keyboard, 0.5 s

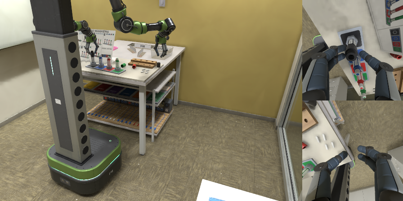R 78 500 1768, 0 100 0, 75 0 -67, 24, tips 0 -21 145, 12 20 147, -12 20 147. L -483 548 1974, 0 100 0, 73 0 69, 33, tips 0 26 146, 12 -24 147, -12 -25 147. Base. Camera 1437, 1 45 89, 100 -2 0

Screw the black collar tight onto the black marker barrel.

R> x1 L> d1 s1 x24 thumb 0 -6 -1 index 0 6 -1 middle 0 5 0
